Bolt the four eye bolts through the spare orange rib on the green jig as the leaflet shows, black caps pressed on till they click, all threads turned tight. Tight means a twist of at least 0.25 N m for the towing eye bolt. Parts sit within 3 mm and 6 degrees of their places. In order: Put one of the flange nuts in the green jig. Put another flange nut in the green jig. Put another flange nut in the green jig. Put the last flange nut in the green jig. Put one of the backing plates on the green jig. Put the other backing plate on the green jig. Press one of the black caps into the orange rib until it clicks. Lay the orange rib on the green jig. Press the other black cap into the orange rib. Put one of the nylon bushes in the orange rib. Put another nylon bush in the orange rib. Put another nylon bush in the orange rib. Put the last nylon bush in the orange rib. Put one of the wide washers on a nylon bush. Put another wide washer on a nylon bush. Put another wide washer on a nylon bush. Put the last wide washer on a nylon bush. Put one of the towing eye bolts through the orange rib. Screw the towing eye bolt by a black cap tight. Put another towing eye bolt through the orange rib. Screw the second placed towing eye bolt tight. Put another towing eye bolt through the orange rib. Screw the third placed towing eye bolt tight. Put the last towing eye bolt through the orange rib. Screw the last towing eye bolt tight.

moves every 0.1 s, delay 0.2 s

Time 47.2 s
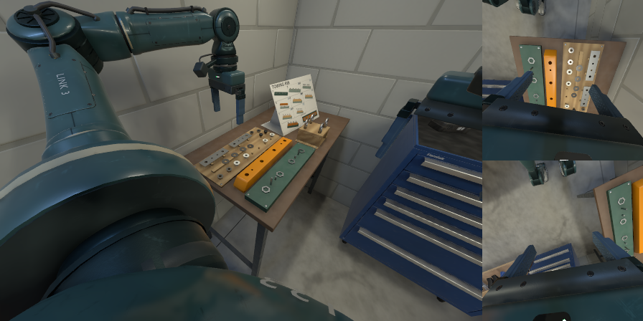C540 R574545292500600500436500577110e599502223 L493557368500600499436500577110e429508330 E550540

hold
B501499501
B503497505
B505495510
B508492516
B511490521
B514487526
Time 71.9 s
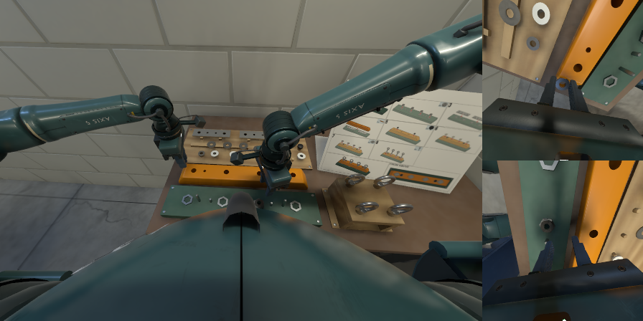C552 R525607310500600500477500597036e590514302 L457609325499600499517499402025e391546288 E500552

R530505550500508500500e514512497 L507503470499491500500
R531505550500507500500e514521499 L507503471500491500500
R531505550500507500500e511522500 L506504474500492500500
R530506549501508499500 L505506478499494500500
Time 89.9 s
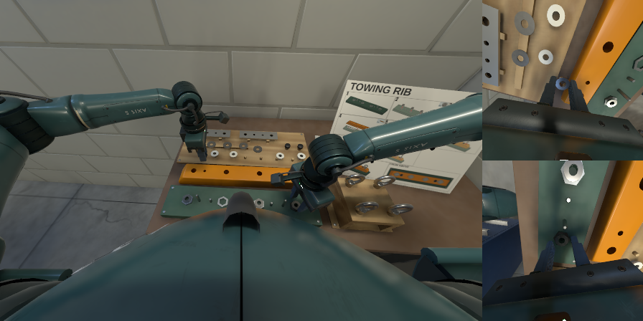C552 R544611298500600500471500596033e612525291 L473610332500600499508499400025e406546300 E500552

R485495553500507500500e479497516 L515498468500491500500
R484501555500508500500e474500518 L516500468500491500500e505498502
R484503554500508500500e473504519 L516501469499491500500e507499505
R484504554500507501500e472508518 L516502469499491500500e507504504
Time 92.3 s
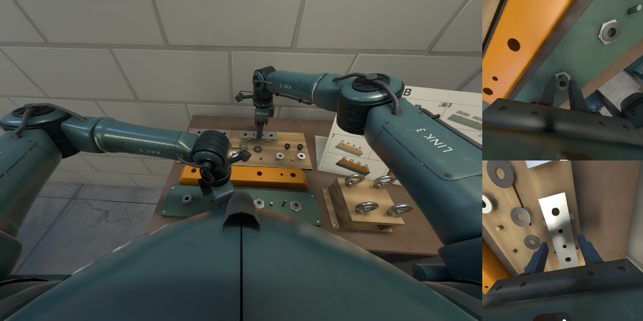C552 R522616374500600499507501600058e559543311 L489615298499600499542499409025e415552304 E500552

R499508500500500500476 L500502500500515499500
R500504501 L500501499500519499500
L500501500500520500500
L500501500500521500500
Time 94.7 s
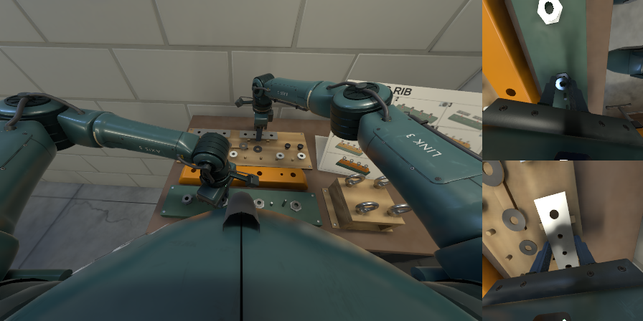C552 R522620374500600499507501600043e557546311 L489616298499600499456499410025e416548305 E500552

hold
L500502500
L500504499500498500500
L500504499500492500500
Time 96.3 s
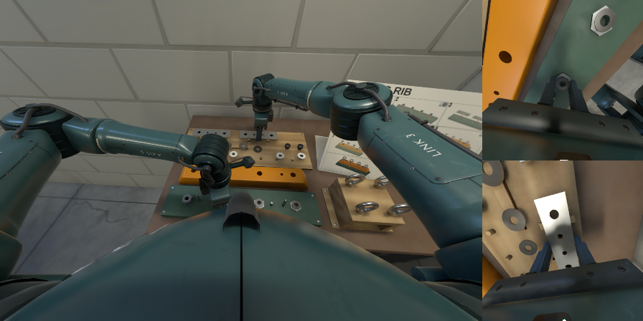C552 R522620374500600499507501600043e557546311 L489617298500600499526499404025e415552304 E500552

L500501500500482500500
L500501500500493500500
L500502500500505500500
L500502500500508500500
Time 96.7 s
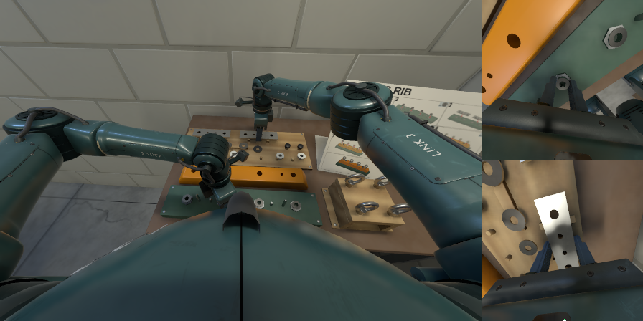C552 R522620374500600499507501600043e557546311 L489617298500600499550499414024e414554303 E500552

L500502500500507500500
hold
hold
L500497500
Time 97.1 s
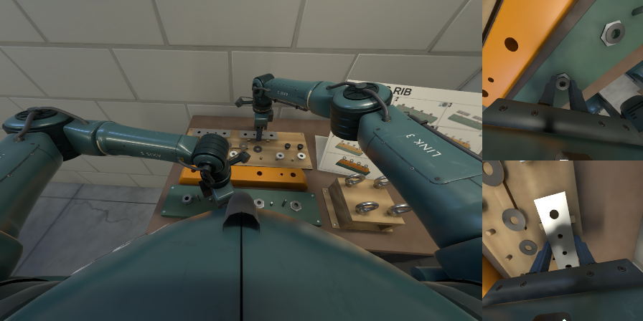C552 R522620374500600499507501600043e557546311 L489617298500600499543499410024e414554304 E500552

L503493500
L517493499
L530498498
L527505498
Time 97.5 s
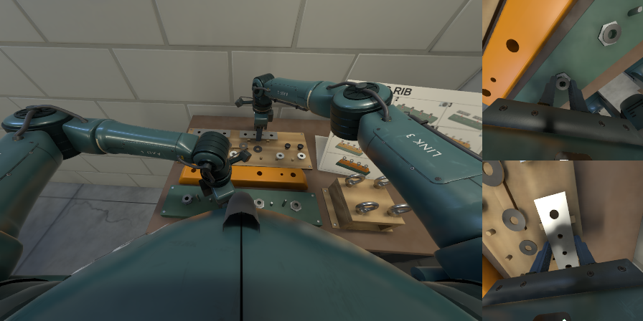C552 R522620374500600499507501600043e557546311 L492615298500600499542499409024e417553305 E500552

L515510499500501500510
L506508500500500500509
hold
L500500500
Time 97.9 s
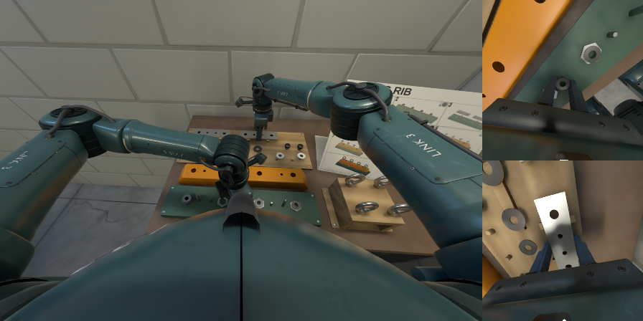C552 R522620374500600499507501600043e557546311 L500617297499600499542499409029e425555307 E500552

hold
hold
L500500500500500500483
hold
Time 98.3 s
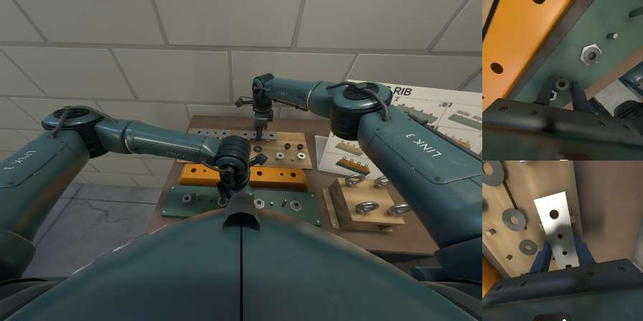C552 R522620374500600499507501600043e557546311 L500617297499600499542499409033e426555307 E500552

hold
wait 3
L500495500
L498491500
L486489501
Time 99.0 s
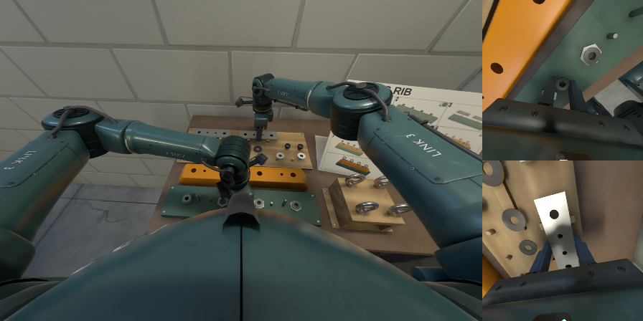C552 R522620374500600499507501600043e557546311 L500617297499600499542499409024e426555307 E500552

L475490502e474488494
L474492502
L481496501
L490498501
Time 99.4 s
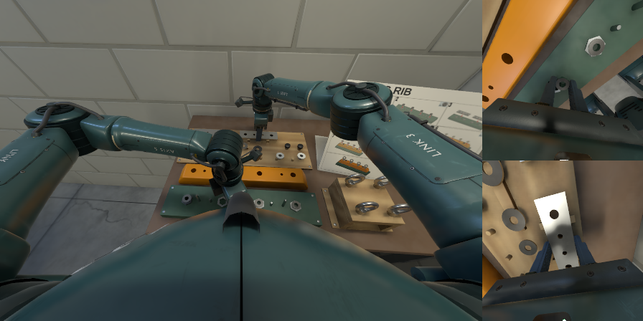C552 R522620374500600499507501600043e557546311 L494613297500600499542499409024e420552306 E500552

hold
L500500500
hold
L500501500
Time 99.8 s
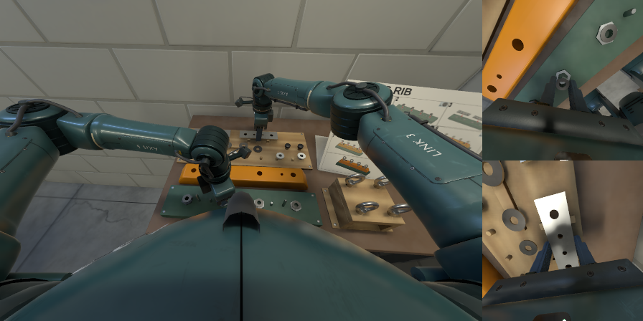C552 R522620374500600499507501600043e557546311 L489612298499600499542499409024e415550304 E500552

L501506500
L501511500
L500512500
L500509500500502500500
L500505500500508500500
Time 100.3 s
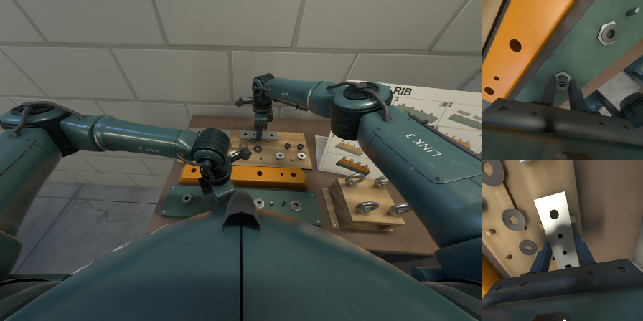C552 R522620374500600499507501600043e557546311 L489615298499600499542499409024e415552304 E500552

L500502500500515500500
L500502500500519500500
L500502500500520500500
L500501500500520500500
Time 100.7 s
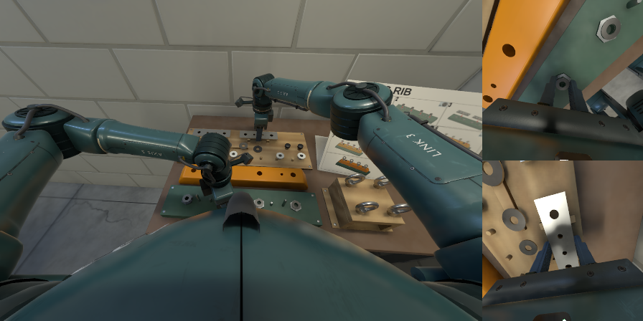C552 R522620374500600499507501600043e557546311 L490616298499600499528499404024e415552304 E500552

L500499500500520500500
L500499500501520500500
L500499500501521499500
L500499500500521499500
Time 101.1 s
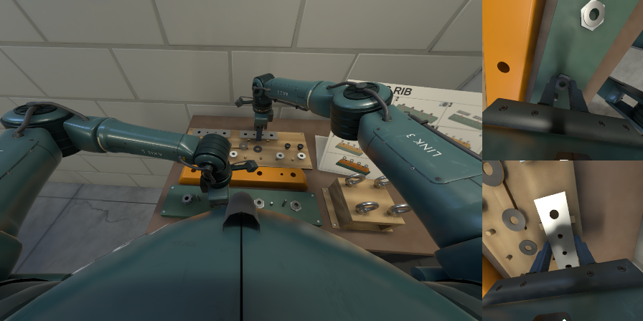C552 R522620374500600499507501600043e557546311 L490617298499600499504499400025e415551304 E500552

L499500500500520500500
L500500500500520500500
L500500500500520500500
L500500500500520500500
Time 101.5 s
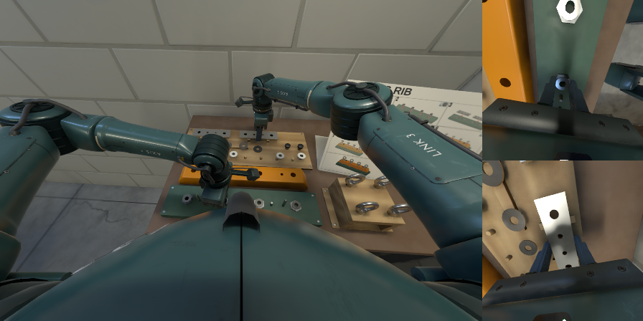C552 R522620374500600499507501600043e557546311 L489617298500600499471499404025e415550305 E500552

L500500500500518500500
L500500500500508500500
L500500500500497500500e502496501
L500501500500493500500e502497501
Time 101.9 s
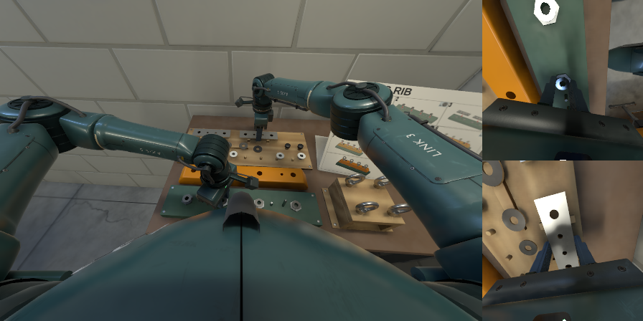C552 R522620374500600499507501600043e557546311 L489617298500600499450499414025e415549305 E500552

L500501500500494500500
L500501500500496500500
hold
L500500500
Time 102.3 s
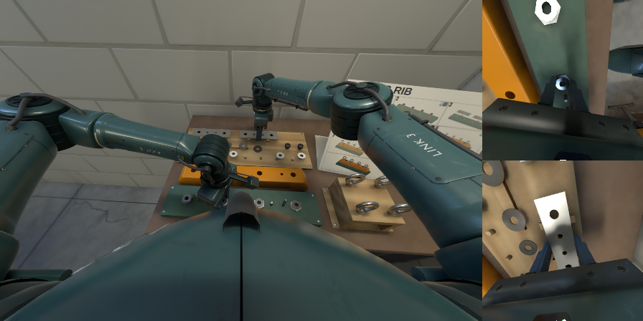C552 R522620374500600499507501600043e557546311 L489617298500600499454499411025e416548305 E500552

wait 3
L500501500500500500510
L500501500500500500508
hold
hold
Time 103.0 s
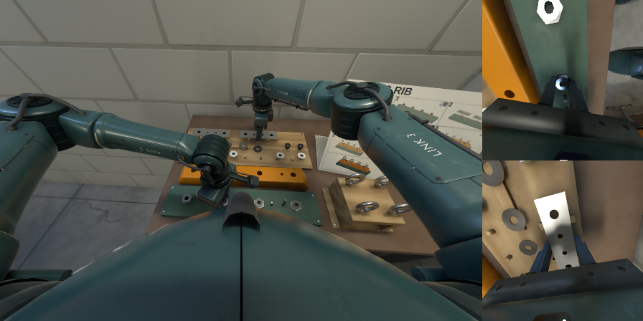C552 R522620374500600499507501600043e557546311 L489617298500600499456499410031e416548305 E500552

R500499500
R500491500
R500482498 L500499500
R501477487 L500492500
R503478474 L500486500
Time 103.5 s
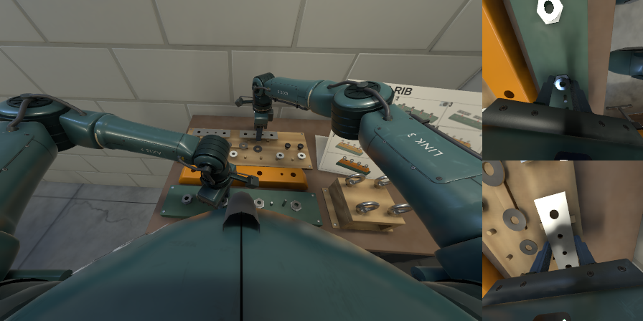C552 R522617374500600500507501600043e559543311 L489617297500600499456499410033e416548305 E500552

R505481462500500500500 L495482510500498500500
R506486451e543473493 L486480526500496500525
R506492446e539475490 L480485540500495500500
R506495444 L477492548500494500500
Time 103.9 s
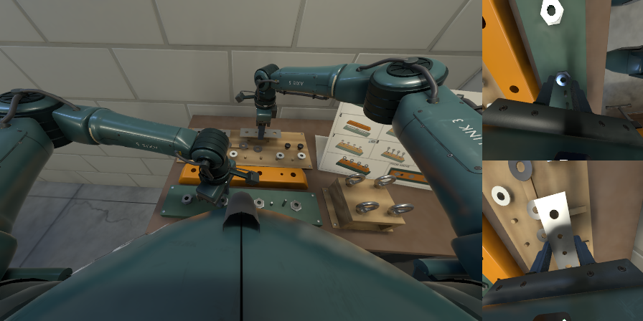C552 R523609362500600500507500600043e576532310 L488611300500600499457499410033e412544304 E500552

R507497444 L477499551500493500500
R507497443 L478501553500493500500
R507498443 L480503554500492501500
R506499444e518489490 L484504554500492501500
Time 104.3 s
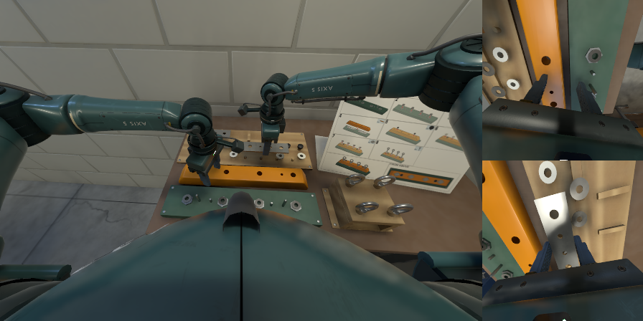C552 R526607339500600500507500600043e589525305 L479609321500600499466499406058e407542301 E500552

R506499445e516488490 L487505556501492500500
R506499445 L491505556501493500500
R506499449 L495505556501492500500
R506499456 L498504557501492500500
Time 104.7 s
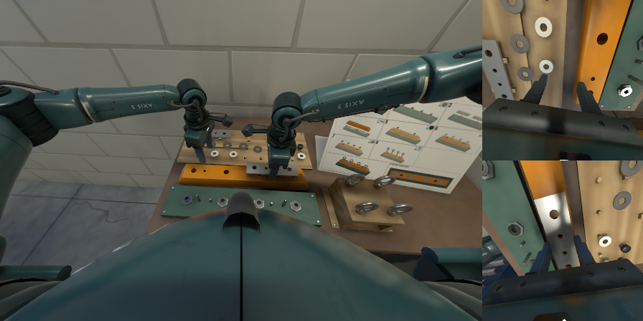C552 R529607315500600500507500600043e596521301 L472611344500600498477498403058e412544304 E500552

R504500466 L500504554501493500500
R502500477 L503504546501494500500
R501500486 L504503536501495500500
L503501526501496501500
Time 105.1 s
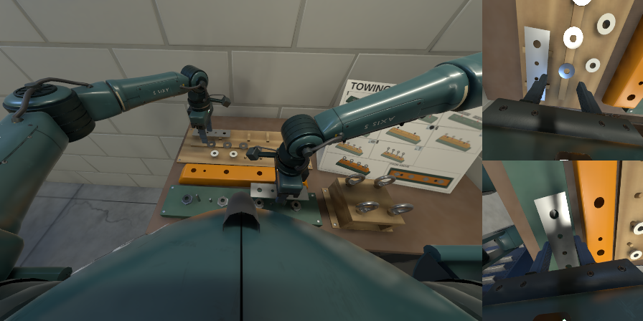C552 R531606299500600500507500600043e599520299 L471612365500600498487498401058e424545308 E500552

L502500515
R500499500
hold
L501500500
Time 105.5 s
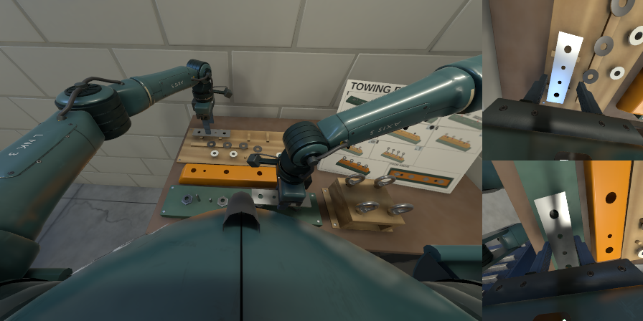C552 R531606296500600499507501600043e599520299 L472613376500600498492498400058e438546311 E500552

hold
hold
hold
R500505500 L500508500
